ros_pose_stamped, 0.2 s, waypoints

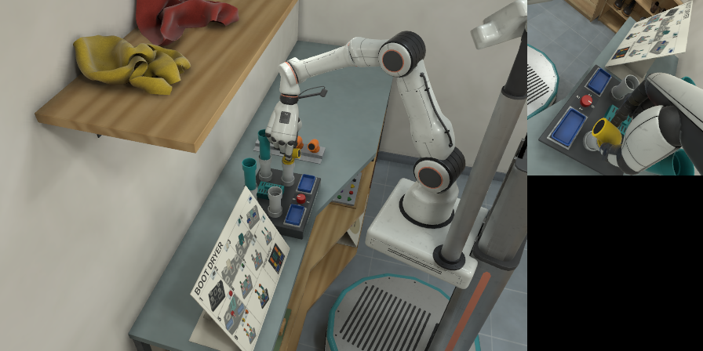R 567 -2 207, 6 -23 -97, -26 94 -23, 17, tips 22 40 176, 22 93 178, 9 64 89, -14 61 79, -31 59 72. Base. Camera -90 1134 1283, 42 -61 -67, -83 -55 -2
pose: {position: {x: 0.5670, y: -0.0021, z: 0.2067}, orientation: {x: -0.132, y: 0.984, z: -0.117, w: 0.015}}
gripper: {position: 0.0168}
thumb: {thumb_x: 0.0216, thumb_y: 0.0404, thumb_z: 0.1761}
index: {index_x: 0.0216, index_y: 0.0931, index_z: 0.1777}
middle: {middle_x: 0.0091, middle_y: 0.0639, middle_z: 0.0889}
ring: {ring_x: -0.0143, ring_y: 0.0607, ring_z: 0.0793}
little: {little_x: -0.0313, little_y: 0.0591, little_z: 0.0720}
base: {forward: 0.0000, left: 0.0000, turn_left: 0.000}

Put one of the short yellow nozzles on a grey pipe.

pose: {position: {x: 0.5668, y: -0.0023, z: 0.2064}, orientation: {x: -0.130, y: 0.984, z: -0.117, w: 0.014}}
gripper: {position: 0.0212}
thumb: {thumb_x: 0.0215, thumb_y: 0.0375, thumb_z: 0.1761}
index: {index_x: 0.0218, index_y: 0.0959, index_z: 0.1777}
middle: {middle_x: 0.0091, middle_y: 0.0641, middle_z: 0.0890}
ring: {ring_x: -0.0148, ring_y: 0.0604, ring_z: 0.0796}
little: {little_x: -0.0307, little_y: 0.0591, little_z: 0.0720}
base: {forward: 0.0001, left: 0.0000, turn_left: 0.000}
